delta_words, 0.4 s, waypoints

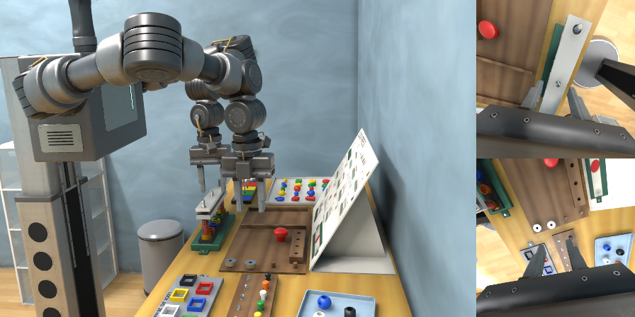R 9 341 969, 0 100 0, 96 0 -28, 40. L -92 369 1222, 0 100 0, -99 0 11, 48. Base. Camera 502, -1 23 97, 100 6 0

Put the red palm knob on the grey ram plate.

R right 36 down 43 away 73 cw 28 open 3 L right 40 up 16 away 66 ccw 29 open 3 B500500500
